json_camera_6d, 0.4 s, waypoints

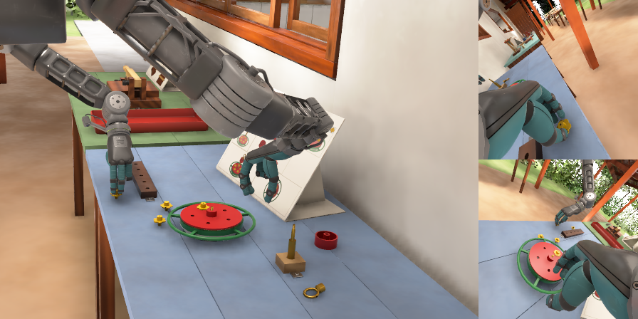R 43 75 1355, -8 93 35, -75 -29 60, 40, tips 15 19 125, 24 74 125, 7 74 125, -10 40 66. L -329 74 1606, -5 96 28, -32 -28 90, 17, tips 15 -31 124, 24 -64 125, 6 -63 125, -10 -41 66. Base. Camera 640, 6 -94 -32
{"right": {"position": [0.043, 0.075, 1.355], "rotation": [-0.661, 0.210, -0.720, -0.746, -0.287, 0.601], "gripper": 0.040, "thumb": [0.015, 0.019, 0.125], "index": [0.024, 0.074, 0.125], "middle": [0.007, 0.074, 0.125], "ring": [-0.010, 0.040, 0.066]}, "left": {"position": [-0.329, 0.074, 1.606], "rotation": [-0.946, 0.044, -0.322, -0.321, -0.280, 0.905], "gripper": 0.017, "thumb": [0.015, -0.031, 0.124], "index": [0.024, -0.064, 0.125], "middle": [0.006, -0.063, 0.125], "ring": [-0.010, -0.041, 0.066]}, "base": [0.000, 0.000, 0.000]}

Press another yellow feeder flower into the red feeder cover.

{"right": {"position": [0.043, 0.075, 1.355], "rotation": [-0.662, 0.210, -0.720, -0.746, -0.287, 0.601], "gripper": 0.040, "thumb": [0.015, 0.020, 0.125], "index": [0.024, 0.074, 0.125], "middle": [0.006, 0.075, 0.126], "ring": [-0.010, 0.040, 0.066]}, "left": {"position": [-0.329, 0.078, 1.607], "rotation": [-0.946, 0.045, -0.322, -0.322, -0.280, 0.904], "gripper": 0.004, "thumb": [0.015, -0.036, 0.124], "index": [0.024, -0.057, 0.125], "middle": [0.006, -0.054, 0.125], "ring": [-0.010, -0.041, 0.066]}, "base": [0.000, 0.000, 0.000]}
